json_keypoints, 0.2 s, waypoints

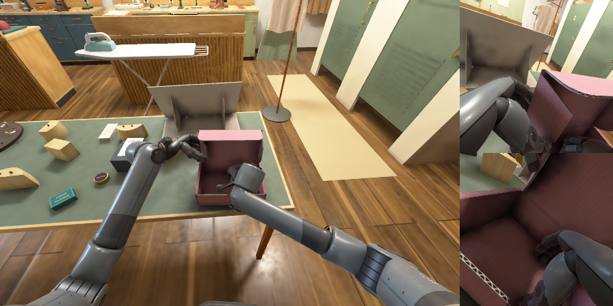R 541 5 18, 0 2 -100, 98 22 1, 70, tips 16 2 123, 27 89 125, 6 89 124, -16 90 121. L 603 125 142, 6 -80 -59, -100 -7 0, 51, tips 15 -11 124, 26 -78 125, 6 -78 125, -15 -79 121. Base. Head 3 46. Camera 127 4 627, 70 3 -71, 5 -100 0
{"right": {"points": [540.0, 2.2, 137.8, 496.4, -4.6, 17.4, 584.8, 14.8, 18.3], "thumb": [16.0, 1.9, 122.9], "index": [27.4, 89.1, 124.9], "middle": [5.6, 88.6, 123.5], "ring": [-16.4, 89.6, 120.7]}, "left": {"points": [596.3, 221.3, 212.8, 567.8, 122.3, 141.8, 638.4, 127.2, 141.9], "thumb": [15.5, -10.9, 123.6], "index": [26.4, -78.2, 124.6], "middle": [5.6, -78.1, 124.7], "ring": [-15.4, -78.9, 121.3]}, "base": [0.0, 0.0, 0.000], "head": [0.050, 0.798]}

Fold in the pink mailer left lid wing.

{"right": {"points": [537.3, 0.7, 122.1, 495.0, -6.1, 1.5, 581.7, 12.7, 2.7], "thumb": [17.0, 4.0, 123.7], "index": [27.3, 89.1, 124.9], "middle": [5.6, 88.7, 124.3], "ring": [-16.8, 89.8, 120.7]}, "left": {"points": [599.7, 219.5, 211.4, 576.3, 120.4, 140.8, 638.0, 125.2, 140.7], "thumb": [16.5, -16.2, 123.5], "index": [26.4, -73.4, 124.6], "middle": [5.6, -73.3, 124.7], "ring": [-15.5, -74.1, 121.3]}, "base": [0.0, 0.0, -0.001]}
